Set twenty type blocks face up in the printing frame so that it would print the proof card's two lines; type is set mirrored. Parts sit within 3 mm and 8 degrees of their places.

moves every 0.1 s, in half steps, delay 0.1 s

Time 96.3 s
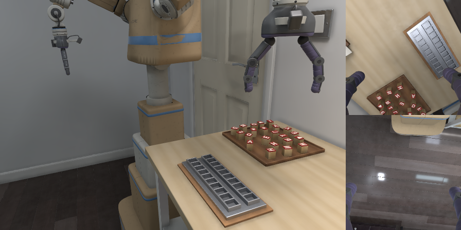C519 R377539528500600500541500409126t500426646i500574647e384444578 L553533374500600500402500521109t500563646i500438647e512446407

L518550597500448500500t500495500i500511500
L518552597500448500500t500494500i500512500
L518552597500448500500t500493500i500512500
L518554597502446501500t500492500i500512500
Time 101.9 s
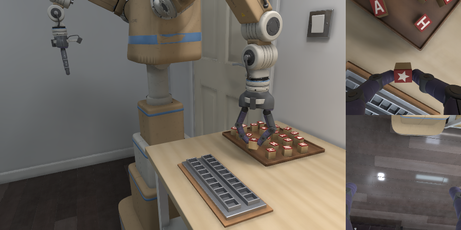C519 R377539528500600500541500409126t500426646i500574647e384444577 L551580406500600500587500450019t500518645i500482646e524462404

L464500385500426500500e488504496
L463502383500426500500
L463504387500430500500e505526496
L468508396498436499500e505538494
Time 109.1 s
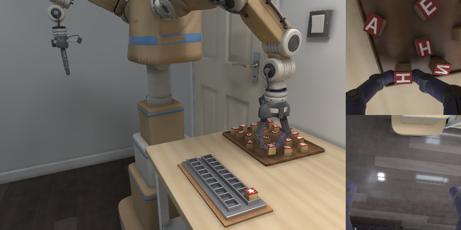C519 R377539528500600500541500409126t500426646i500574647e384444578 L570589419501600500599499515019t500518646i500482646e535479407

L491454487t500493497
L479468471501496503500i500510497
L460482446501492503500t500494498i500509497
L445488423500490500500
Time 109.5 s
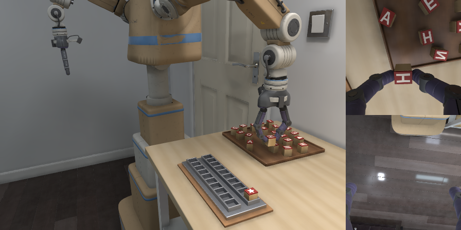C519 R377539528500600500541500409126t500426646i500574647e384444578 L567581414500600500599500517020t500518646i500482646e531472405

L434492408500490500500t500493498i500511496
L432494405500488500500
L433498403500488500500
L431502402500488500500i500510497
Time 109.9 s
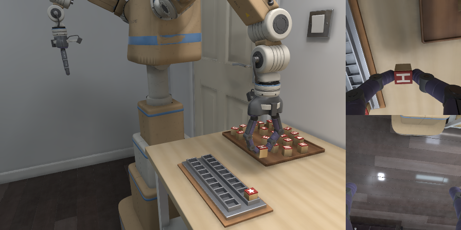C519 R377539528500600500541500409126t500426646i500574647e384444578 L553580395500600500597500524020t500518646i500482646e524464404

L434506408500488500500
L440508416498490499500
L453508434498492499500t500494498i500509497
L468504457
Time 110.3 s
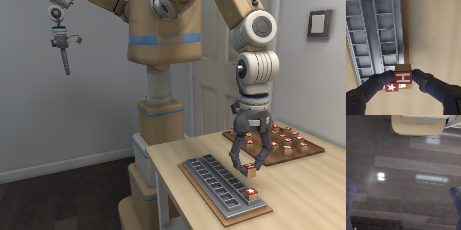C519 R377539528500600500541500409126t500426646i500574647e384444578 L539582375500600500595500532020t500518646i500482647e521463403

L485500481499498502500
hold
hold
L501496503498500499500
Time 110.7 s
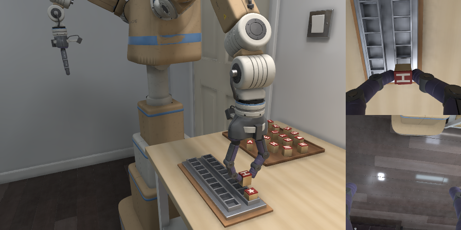C519 R377539528500600500541500409126t500426646i500574647e384444578 L536583371500600501594500534020t500518646i500482647e521466403

hold
hold
L503496504
hold
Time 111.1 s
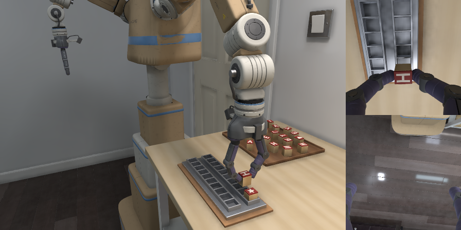C519 R377539528500600500541500409126t500426646i500574647e384444578 L536583371500600500594500534020t500518646i500482647e521465403

L503502504
L502512505
L504520506
L501522503t500495498
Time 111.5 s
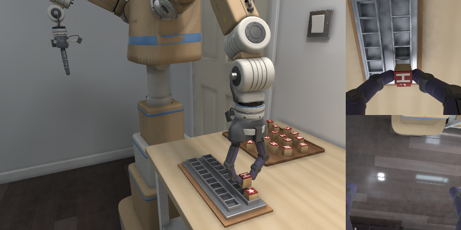C519 R377539528500600500541500409126t500426646i500574647e384444578 L536585371500600500594500534020t500518646i500482647e521467403

L501522503
L501518503
L503514504t500497499i500504499
L501508503t500500501i500500501
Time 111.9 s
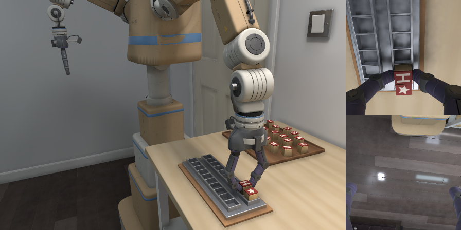C519 R377539528500600500541500409126t500426646i500574647e384444578 L536590371500600500594500534020t500518646i500482647e524471403

Lt500502500i500498500
Lt500504500i500496500
Lt500506499i500494499
hold
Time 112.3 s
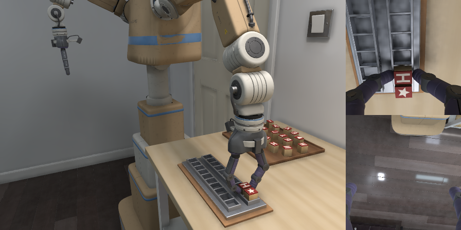C519 R377539528500600500541500409126t500426646i500574647e384444578 L536591371500600500594500534026t500522646i500479647e524473403

Lt500502500i500497500
Li500499500
hold
L500494504
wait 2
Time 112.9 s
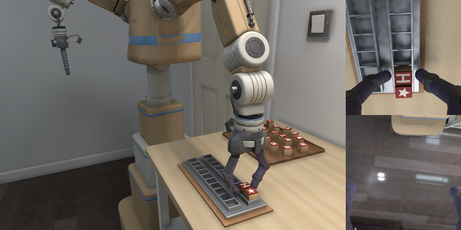C519 R377539528500600500541500409126t500426646i500574647e384444578 L536591371500600500594500534033t500525646i500475647e524473403

hold
L503486504
L503474504
L501462503
L502458505500498500500t500499500i500501500
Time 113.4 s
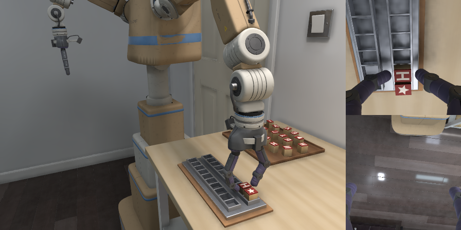C519 R377539528500600500541500409126t500426646i500574647e384444578 L536589371500600500594500534033t500525646i500475647e523470403

L508466520500494500500t500496499i500506499
L514478539500486500500t500499500i500501500
L523488565500474500500t500497499i500505499
L531492590500466500500t500501500i500499500
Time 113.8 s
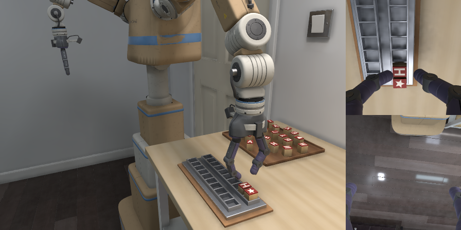C519 R377539528500600500541500409126t500426646i500574647e384444578 L538582375500600500592500538028t500522646i500478646e521464403

L536494606501460503500
L538496607501458503500e504496502
L540498612500456500500e509510500
L539498609500458500500
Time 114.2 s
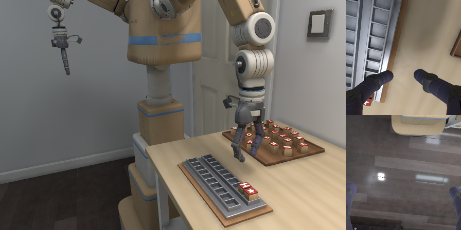C519 R377539528500600500541500409126t500426646i500574647e384444578 L544582395500600500578500562029t500523645i500478646e522461404

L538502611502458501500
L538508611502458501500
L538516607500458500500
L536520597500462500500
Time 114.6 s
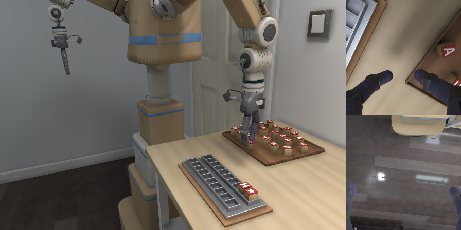C519 R377539528500600500541500409126t500426646i500574647e384444578 L552583418500600500556500583029t500523646i500478646e526466405

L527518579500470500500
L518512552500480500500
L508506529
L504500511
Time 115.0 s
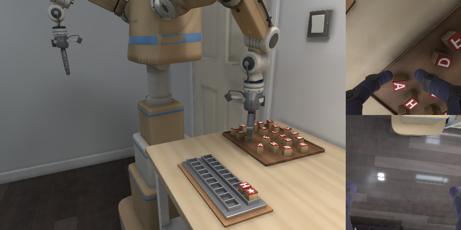C519 R377539528500600500541500409126t500426646i500574647e384444578 L558587433500600500536500593029t500523646i500478646e534476406

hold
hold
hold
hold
